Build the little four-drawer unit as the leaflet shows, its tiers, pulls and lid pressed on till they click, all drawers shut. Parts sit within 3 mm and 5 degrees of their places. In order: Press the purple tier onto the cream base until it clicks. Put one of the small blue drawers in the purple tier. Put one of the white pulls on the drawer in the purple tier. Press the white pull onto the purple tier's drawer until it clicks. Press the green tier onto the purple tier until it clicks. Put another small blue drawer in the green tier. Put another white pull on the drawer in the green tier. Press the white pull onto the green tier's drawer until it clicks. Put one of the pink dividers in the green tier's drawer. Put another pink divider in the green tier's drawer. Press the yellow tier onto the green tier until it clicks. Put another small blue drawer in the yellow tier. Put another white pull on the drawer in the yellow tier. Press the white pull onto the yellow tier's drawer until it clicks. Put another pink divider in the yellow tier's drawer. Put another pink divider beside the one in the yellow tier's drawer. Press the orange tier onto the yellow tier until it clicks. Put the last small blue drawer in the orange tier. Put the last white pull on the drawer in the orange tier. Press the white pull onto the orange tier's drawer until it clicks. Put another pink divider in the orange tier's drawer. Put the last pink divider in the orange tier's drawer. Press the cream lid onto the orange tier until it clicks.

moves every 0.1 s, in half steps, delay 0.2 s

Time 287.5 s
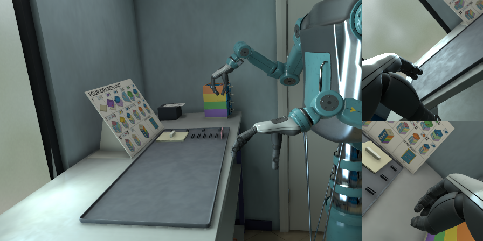C513 R543557600497600502404496529009t515535625i521558625m504559625e631542612 L545576436458591501591542497096t515512623i521394624m504394625e654559408

R488550405498494498500
R488550405498494498500
R486550405498496498500
R485550409498496498500
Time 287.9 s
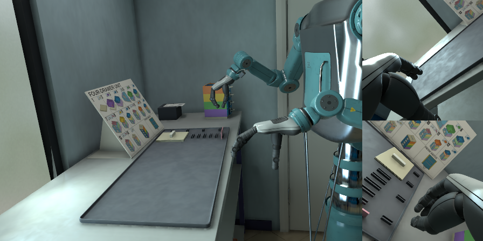C513 R541568579498600501403498526009t515535625i521558625m504559625e625549605 L545576436458591501591542497096t515512623i521394624m504394625e654559408

R487546411498496498500
R490538426498496500500
R492528443498496500500
R496516471
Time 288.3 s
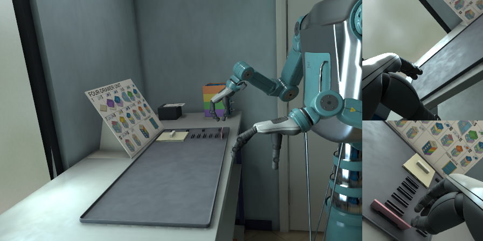C513 R538579560500600501403500523009t515535625i521558625m504559625e619557593 L545576436458591501591542497096t515512623i521394624m504394625e654559408

R498506491
hold
hold
hold
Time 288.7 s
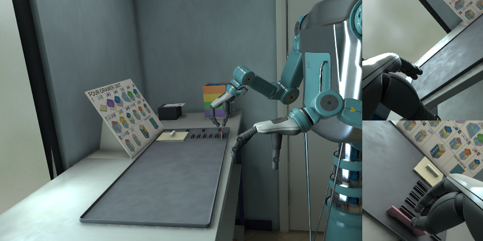C513 R537581554500600500402500522009t515535625i521558625m504559625e617560588 L545576436458591501591542497096t515512623i521394624m504394625e654559408

hold
hold
R502500502
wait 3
R500516498
R503530497
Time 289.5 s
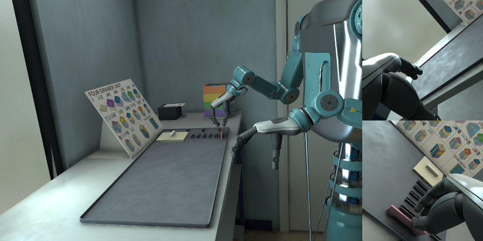C513 R537581555500600500402500521009t515535625i521558625m504559625e617560588 L545576436458591501591542497096t515512623i521394624m504394625e654559408

R503530497
R500522498
R500518500
R500512500
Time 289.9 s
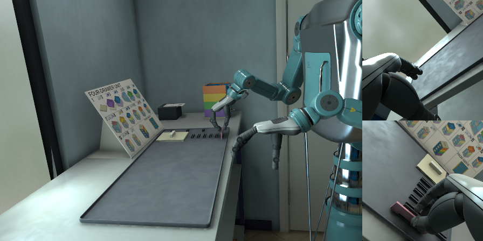C513 R538586554500600500402500521009t515535625i521558625m504559625e620560588 L545576436458591501591542497096t515512623i521394624m504394625e654559408

R500506500
hold
hold
Rt501504500i500499501m500498501
